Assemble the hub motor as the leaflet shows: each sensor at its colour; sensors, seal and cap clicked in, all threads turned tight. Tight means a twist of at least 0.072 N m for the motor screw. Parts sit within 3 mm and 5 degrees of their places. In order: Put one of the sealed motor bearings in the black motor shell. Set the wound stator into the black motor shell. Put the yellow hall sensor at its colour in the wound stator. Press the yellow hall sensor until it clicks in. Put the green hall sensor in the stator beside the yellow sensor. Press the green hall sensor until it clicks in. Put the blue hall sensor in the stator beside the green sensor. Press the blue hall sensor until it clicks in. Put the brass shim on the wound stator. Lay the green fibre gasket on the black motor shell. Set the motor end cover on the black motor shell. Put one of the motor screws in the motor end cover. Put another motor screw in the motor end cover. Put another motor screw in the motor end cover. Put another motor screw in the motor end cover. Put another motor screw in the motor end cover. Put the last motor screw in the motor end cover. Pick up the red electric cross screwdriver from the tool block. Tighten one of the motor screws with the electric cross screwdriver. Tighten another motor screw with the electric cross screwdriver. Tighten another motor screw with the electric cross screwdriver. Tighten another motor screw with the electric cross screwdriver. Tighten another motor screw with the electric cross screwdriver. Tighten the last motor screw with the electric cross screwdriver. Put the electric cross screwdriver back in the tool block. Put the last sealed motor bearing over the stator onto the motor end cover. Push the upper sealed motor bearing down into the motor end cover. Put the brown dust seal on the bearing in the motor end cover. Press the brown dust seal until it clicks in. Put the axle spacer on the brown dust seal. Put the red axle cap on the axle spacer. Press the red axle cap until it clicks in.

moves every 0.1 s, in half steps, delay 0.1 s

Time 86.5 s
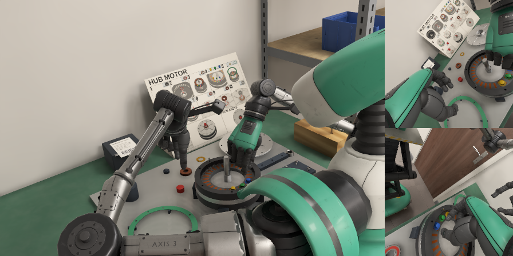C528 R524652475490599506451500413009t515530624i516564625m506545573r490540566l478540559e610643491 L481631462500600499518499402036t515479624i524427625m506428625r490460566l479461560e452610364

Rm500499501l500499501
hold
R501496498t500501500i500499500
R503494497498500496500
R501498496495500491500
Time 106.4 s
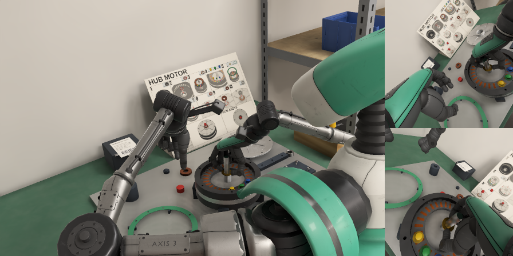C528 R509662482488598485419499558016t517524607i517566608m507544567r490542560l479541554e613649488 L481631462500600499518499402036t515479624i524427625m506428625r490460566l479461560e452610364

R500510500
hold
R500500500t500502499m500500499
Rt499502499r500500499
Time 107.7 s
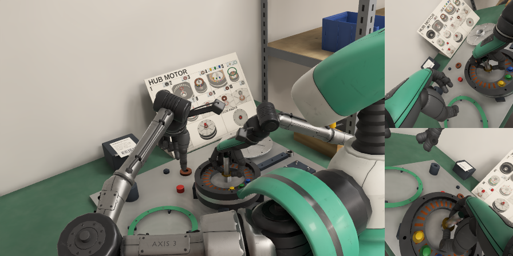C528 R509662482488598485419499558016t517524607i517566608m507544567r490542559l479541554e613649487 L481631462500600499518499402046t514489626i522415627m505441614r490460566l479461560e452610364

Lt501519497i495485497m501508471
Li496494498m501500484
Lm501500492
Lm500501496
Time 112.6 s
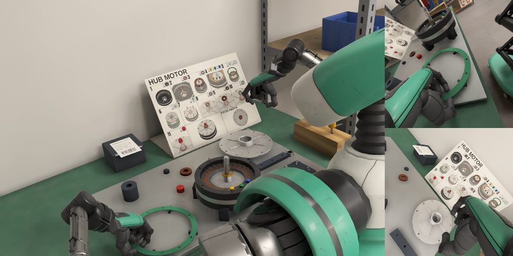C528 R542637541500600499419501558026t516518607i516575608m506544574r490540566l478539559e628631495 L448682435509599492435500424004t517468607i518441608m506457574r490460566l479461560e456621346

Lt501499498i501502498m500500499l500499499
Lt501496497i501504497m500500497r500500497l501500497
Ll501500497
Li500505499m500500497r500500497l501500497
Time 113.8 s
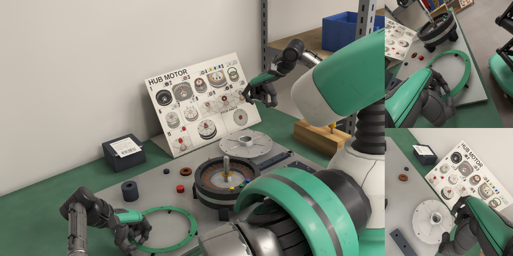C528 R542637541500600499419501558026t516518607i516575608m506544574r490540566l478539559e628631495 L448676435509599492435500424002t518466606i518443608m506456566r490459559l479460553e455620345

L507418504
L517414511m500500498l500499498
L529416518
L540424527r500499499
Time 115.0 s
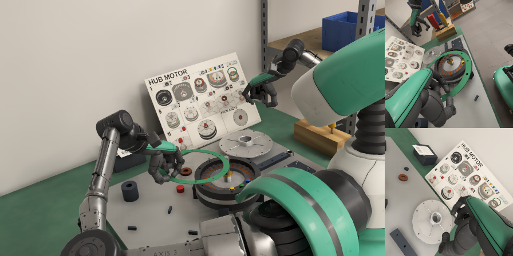C528 R542637541500600499419501558026t516518607i516575608m506544574r490540566l478539559e628631495 L477640455509599492435500424002t518466606i519443608m506455563r490458556l478459551e453616364

L569520549e503508549
L561532542e504512542
L549544532
L532546521
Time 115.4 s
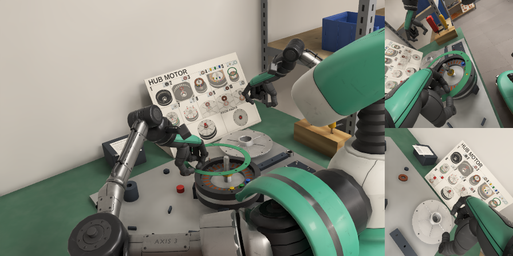C528 R542638541500600499419501558026t516518607i516575608m506544574r490540566l478539559e628631495 L491646465509599491435499424002t518466606i519443608m506455563r490458556l478459551e453618373

L517546511
R501498498 L507538504
L503528500
L500516500
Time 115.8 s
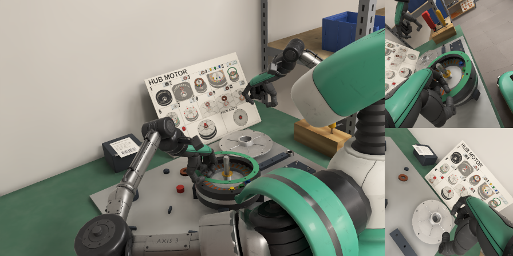C528 R542637541500600499419501558026t516518607i516575608m506544574r490540566l478539559e628631495 L494655467509599492435500424002t518466606i519443608m506455563r490458556l478459551e454621374

L500508500t499498499i501505496r500499499
hold
hold
hold
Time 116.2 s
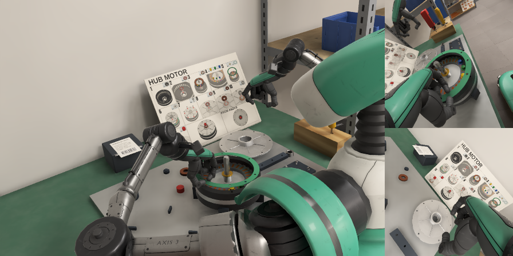C528 R543637541500600499419501558026t516518607i516575608m506544574r490540566l478539559e628631495 L494657467509599492435500424002t517466606i519443608m506455563r490457556l478459551e454622374

L504500498504498498500
L508500496507496495500
L507500498505496497500
hold
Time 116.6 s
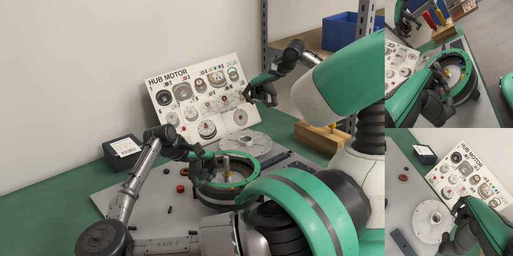C528 R543637541500600499419501558026t516518607i516575608m506544574r490540566l478539559e628631495 L495657467511599495436503423002t517466606i519443608m506455563r490457556l478459551e454622372

hold
hold
hold
L500500497499500502500
L501502498
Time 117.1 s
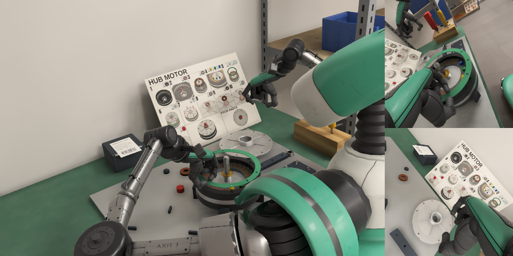C528 R543637541500600499419501558026t516518607i516575608m506544574r490540566l478539559e628631495 L495657467511599495437503423002t517466606i519443608m506455563r490457556l478459551e454622372

L500504500497500503500
L500508500
L500508500
L500508500
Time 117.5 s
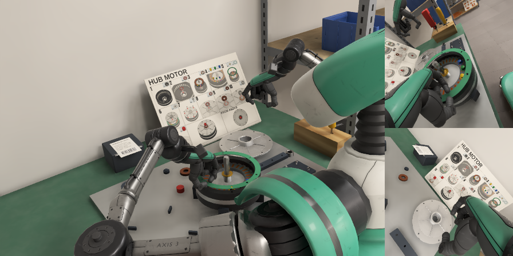C528 R543637541500600499419501558026t516518607i516575608m506544574r490540566l478539559e628631495 L495659467509599494437501423002t517466606i519443608m506455563r490457556l478459551e454623372

L500508500
L500508500
L500508500
L500508500
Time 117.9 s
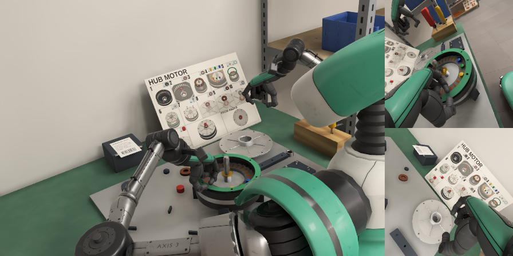C528 R543637541500600499419501558026t516518607i516575608m506544574r490540566l478539559e628631495 L495660467509599494437501423002t517466606i519443608m506455563r490457556l478459551e454623372

L500510500
L501510498
L501508498
L500498500
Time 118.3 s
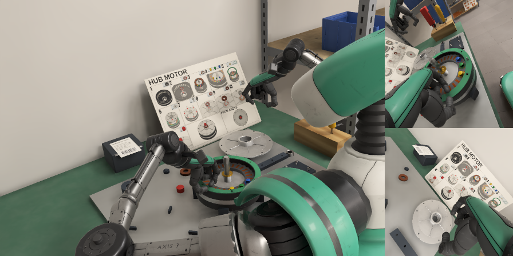C528 R543637541500600499419501558026t516518607i516575608m506544574r490540566l478539559e628631495 L495662467509599494437501423002t517466606i519442607m506455563r490457556l478459551e454624372

L500498500
hold
hold
hold
hold
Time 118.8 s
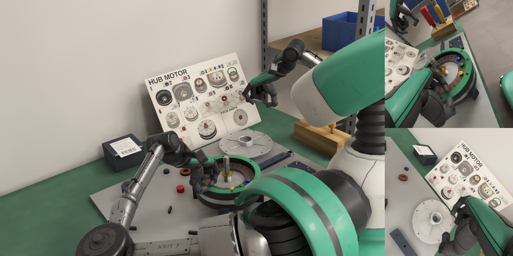C528 R543637541500600499419501558026t516518607i516576608m506544574r490540566l478539559e628631495 L495662467509599494437501423002t517466606i519442607m506455563r490457556l478459551e454624372

Ri500500501
Rt501498505i500505507m500500506
Rt501489514i502515516m499508528
Rt501478516i502525515m499535546
Rt500474510i506522508m500558541
Rt499482503i506513500m501546522
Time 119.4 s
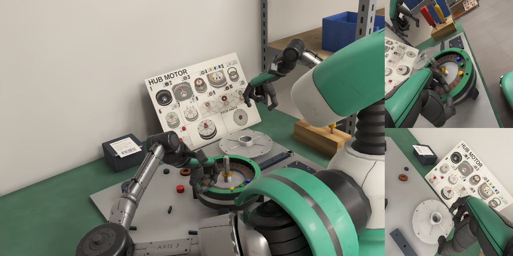C528 R543637541500600499419501558076t517497624i519602625m505575621r490540566l478539559e628631495 L495662467509599494437501423002t517466606i519442607m506455563r490457556l478459551e454624372

Rt498492500m501528503
Rt498496500m501513500
Ri501503499
hold
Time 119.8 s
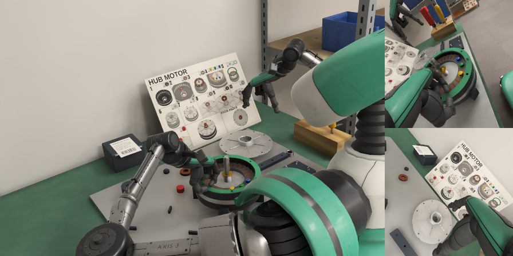C528 R543637541500600499419501558096t515489623i523602625m506606625r490540566l478539559e628631495 L495662467509599494437501423002t517466606i519442607m506455563r490457556l478459551e454624372

Rt500499500
hold
hold
R490504510500502500500t500511502i500495501m500495500 Lt500499500i501503499
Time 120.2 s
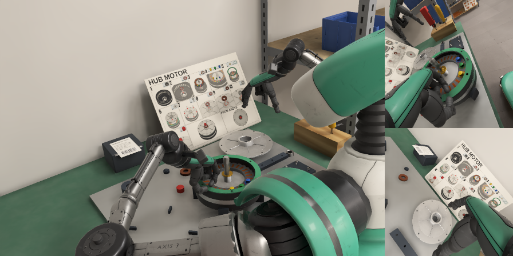C528 R543637541500600499419501558096t515487623i524604625m506606626r490540566l478539559e628631495 L495662467509599494437501423002t517466606i519442607m506455563r490457556l478459551e454624372

R477514522500508500500t500512502i500490501m500489500 L500498500t500499500i500501500
R465534533500520500500t500511501i500490500m500489500 L500496500t500501500i500499500
R459552541502532501500t500511500m500489500 Lt500502500i500498500
R463566539502538501500t500509500i500493499m500489500 Lt500503501i500497500
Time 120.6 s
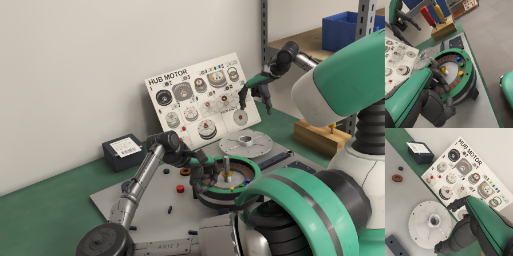C528 R536644548500600499427501569076t515502625i523592626m506594626r490540566l478539559e622632496 L495661467509599494437501423003t517467606i519442608m506455563r490457556l478459551e454624372

R469574531503540500500t500501500i500501500m500498500 L501494498t500503500i499497500
R479570522503530500500t500506500i500496500m500496499r500500497l501501498 L501476498t500507500i499491500m500501504r500501502l500501502
R487560513502520501500t500502500i500497500m500497500r500501500l501500500 L498456499i499492500m500500506r500502506l501502505
R493544505i500497500r500500501 L487440494m500500506r500501505l500501504
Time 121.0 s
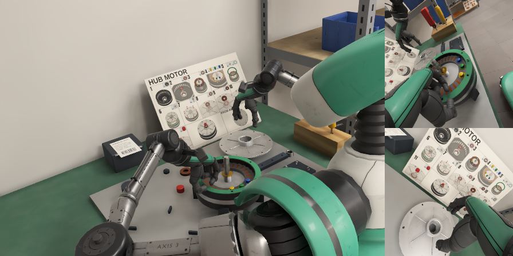C528 R531657552500600500443500582066t515507625i523589626m506588625r490540565l479539558e616637494 L495658467509599494437501423012t517473606i518435608m506456565r490458557l478459552e454622373

R499530502i500501500m500499500r500500501l500500501 L470432486502498501500t500501500i499498500m500500506r500501503
R503514500t500504500i500499500m500497500r500500499l500501499 L441432475503496505500m500501505r500502504l500500502
R501504498t500499500i500501500m500499500r499500500l500501500 L415442461505496509500
Rt500503500i500498500m500497500r500500499l500500499 L402456456505498509500m500500502
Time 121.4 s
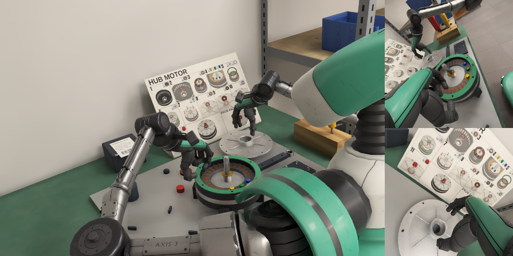C528 R531663553500600500445500584061t515510625i523587626m506585625r490540565l479539559e617639494 L486644463507600496438501422016t517475606i517431608m506457573r490460563l478460556e453617366

Rt500498500m500501500r500500501l500499501 L402468456505498509500r500500502l500500502e499478445
L414480463502498507500
Rm500502500 L429488470502498504500r500499501
L450496479r500499501l501501502
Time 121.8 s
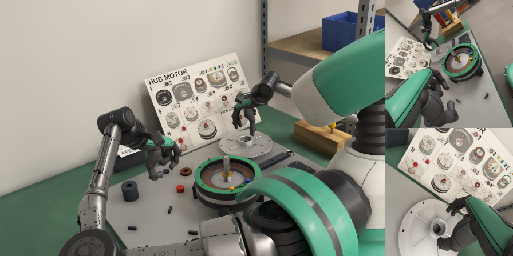C528 R531663553500600500445500584062t515508625i523586626m506585625r490540566l479539560e617638493 L464638454501600500439501420016t517475606i517431608m506456574r490460565l478460558e453614357

L467496486
L484498492
hold
L500500500
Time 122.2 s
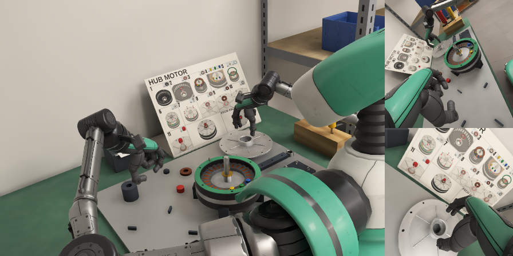C528 R531663553500600500445500584063t515508625i523586626m506586625r490540566l479539560e617638493 L460638452501600500440501420016t517475606i517431608m506456574r490460566l479461560e453614355

hold
R500500500
R500514500
R502528501
R502540501
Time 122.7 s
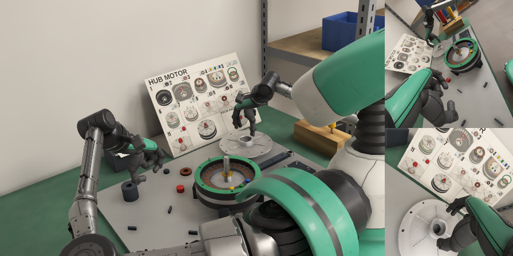C528 R531666553500600500445500584063t515508625i523586626m506586625r490540566l479539560e617640493 L460638452501600500440500420016t517475606i517431608m506456574r490460566l479461560e453614356

R500544503501500498500
R500538500
R500526500
R500512500
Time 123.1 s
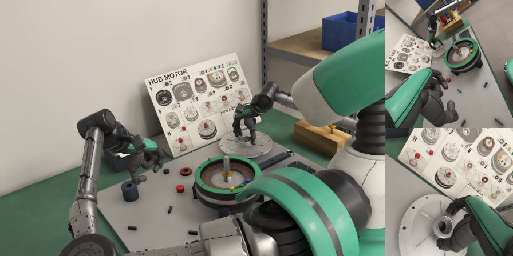C528 R531673553500600500445500584063t515508625i523586626m506586625r490540566l479539560e617642492 L460638452501600500440500420016t517475606i517431608m506456574r490460566l479461560e453614356

hold
hold
Rt500501500i500499500m500497500
Rt500503500i500496500m500495500
Rm500495500
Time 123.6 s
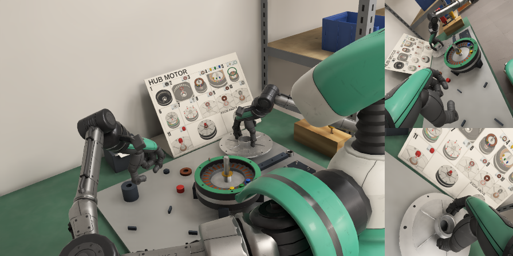C528 R531674553500600500445500584058t515510625i523584626m506582625r490540566l479539560e617642492 L460638452501600500440500420016t517475606i517431608m506456574r490460566l479461560e453614356

Ri500496500m500495500
Rt500503500i500496500m500495500
Ri500496500m500495500
Rt500504500i500495500m500495500
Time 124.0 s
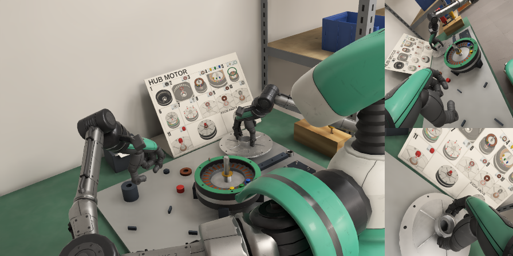C528 R531674553500600500445500584051t515512625i523579626m506577626r490540566l479539560e617642492 L460638452501600500440500420016t517475606i517431608m506456574r490460566l479461560e453614356

Rt500499500i500495500m500500499
Ri500494500m500501500
Rt500506499i500497499m500496499
Rt501519497i500493498m500490498r500500497l501501498
Rt502529494i499489497m500486496
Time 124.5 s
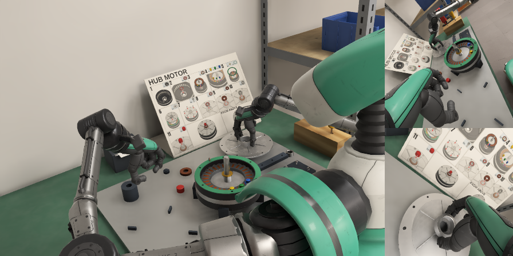C528 R531674553500600500445500584048t515513624i524576625m506576625r490540566l479539559e617642492 L460638452501600500440500420016t517475606i517431608m506456574r490460566l479461560e453614356

Rt502530494i499487498m500486496r500500497l501500497
Rt502530493i498485497m499485495r500500497l501500497
Rr500500497
Rr500500497l500500498
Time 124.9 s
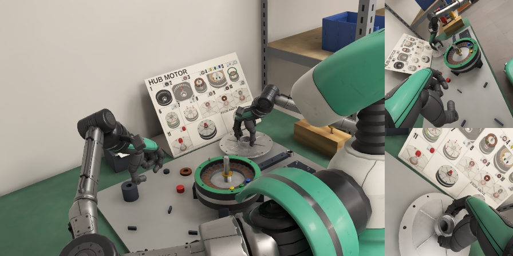C528 R531674553500600500445500584046t515514624i524576625m506575625r490540562l479539556e617642492 L460638452501600500440500420016t517475606i517431608m506456574r490460566l479461560e453614356

Rm500485496r500500497l500500498
R500496500
R501482498r500501497l500501498
R500466497
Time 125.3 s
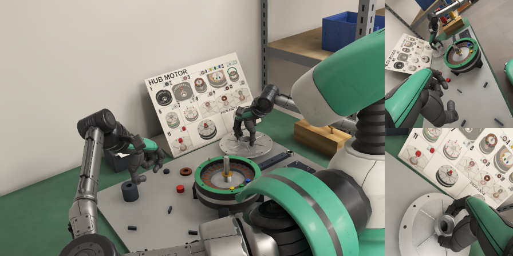C528 R531674553500600500445500584046t516514624i523576625m506575625r490540559l479539553e617642492 L460638452501600500440500420016t517475606i517431608m506456574r490460566l479461560e453614356

R496448486500496500500
R491436470500488500500r499501499l500501499e504478511
R487428450500474500500
R482430436500460500500
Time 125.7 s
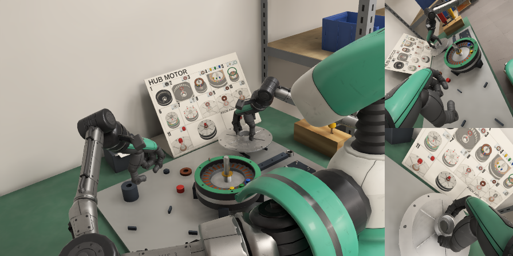C528 R529664549500600501440500580046t516514624i523576625m506575625r490541557l478541552e618639494 L460638452501600500440500420016t517475606i517431608m506456574r490460566l479461560e453614356

R479436431500450500500t501530493r500501499l500501499
R481444432498448499500
R482450436497448500500
R482454436499448502500
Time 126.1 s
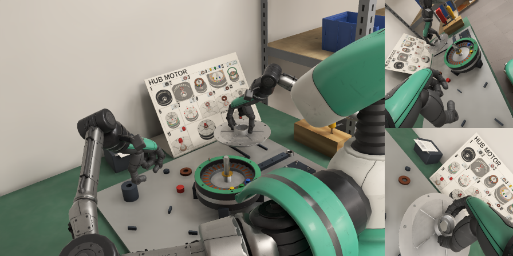C528 R525651535501600501416500554046t515514624i523576625m506575625r490542556l478542551e618636495 L460638452501600500440500420016t517475606i517431608m506456574r490460566l479461560e453614356

R482456436499448502500
R481458438500448500500
R481460438500448500500
R482462436498448499500
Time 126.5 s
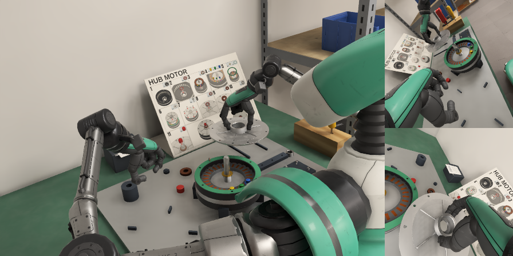C528 R521643522500600501402500518046t515514624i523576625m506575625r490542556l478542551e615634495 L460638452501600500440500420016t517475606i517431608m506456574r490460566l479461560e453614356

R482462436497448500500
R481464435499448502500
R480466429499448502500
R478468425500450500500
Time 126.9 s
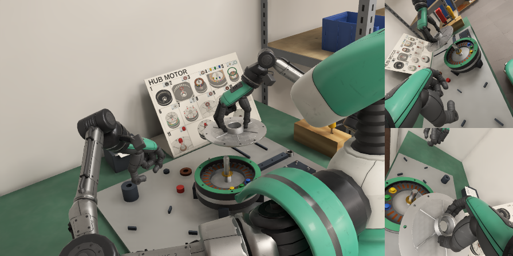C528 R517635506500600501403500475046t515514624i523576625m506575625r490542556l478542551e607632495 L460638452501600500440500420016t517475606i517431608m506456574r490460566l479461560e453614356

R476472418498452499500
R475478417498456499500
R478490425500468500500
R482502436500480500500
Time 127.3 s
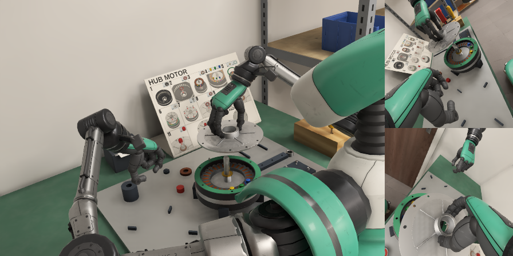C528 R512631491500600501414500448046t515514624i523576625m506575625r490542556l478542551e598630494 L460638452501600500440500420016t517475606i517431608m506456574r490460566l479461560e453614356

R488520454
R493530471e505516497
R499530486
R501520496
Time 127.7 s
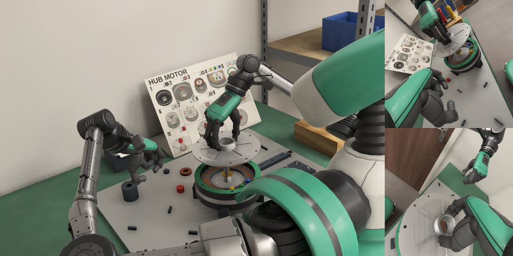C528 R510636482500600501418501443046t515514624i523576625m506575625r490542556l478542551e598633493 L460638452501600500440500420016t517475606i517431608m506456574r490460566l479461560e453614356

R501510498
hold
hold
hold
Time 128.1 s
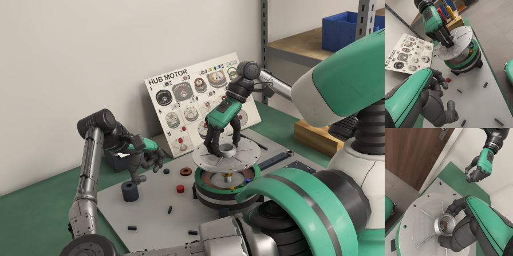C528 R510639482500600501418500443046t515514624i523576625m506575625r490542556l478542551e599634493 L460638452501600500440500420016t517475606i517431608m506456574r490460566l479461560e453614356

R500506500499498502500
R500518500500498503500
R502528501502498501500
R503528500502498501500
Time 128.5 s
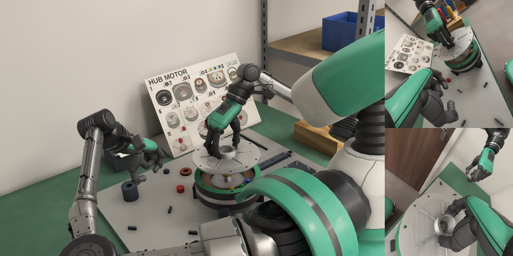C528 R510642482499600501418500443046t515514624i523576625m506575625r490542556l478542551e600637492 L460638452501600500440500420016t517475606i517431608m506456574r490460566l479461560e453614356

R501528498
R501524498
R500520500
R500514500
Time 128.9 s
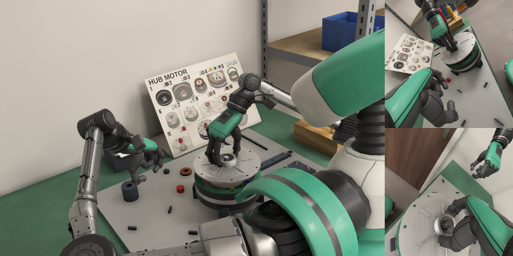C528 R510648482499600501419500442046t515514624i523576625m506575625r490542556l478542551e602640491 L460638452501600500440500420016t517475606i517431608m506456574r490460566l479461560e453614356

Rm500484495r500501500
R501498498
hold
hold
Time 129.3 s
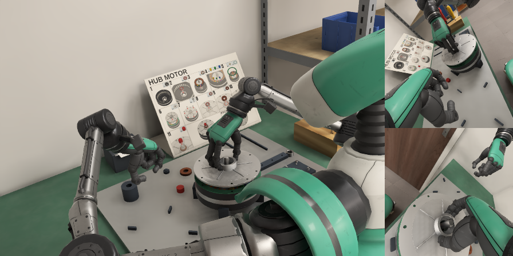C528 R510650482499600501419499442046t515514624i523576625m506575625r490543556l478542551e602640491 L460638452501600500440500420016t517475606i517431608m506456574r490460566l479461560e453614356

R501498498
R500502497
R500504497
R501504498
R500504500
